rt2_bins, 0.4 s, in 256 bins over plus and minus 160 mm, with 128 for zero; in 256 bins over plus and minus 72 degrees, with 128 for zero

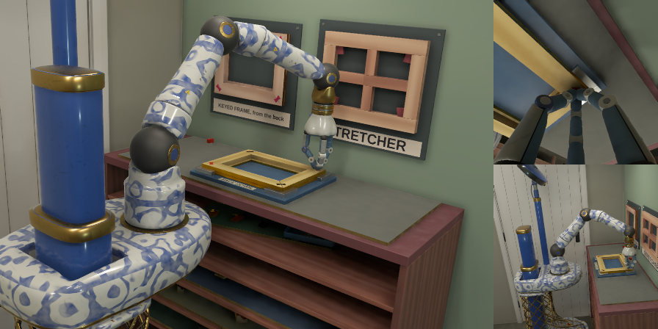R 555 -141 58, 0 0 -100, 26 -97 0, 0, tips 0 -5 147, 6 4 147, -6 4 147. Base. Camera -775 -881 519, 77 57 -30, 61 -79 6

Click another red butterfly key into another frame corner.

0 127 129 141 128 128 129 242 128 108 132 147 138 135 109 140 135 128 128 128
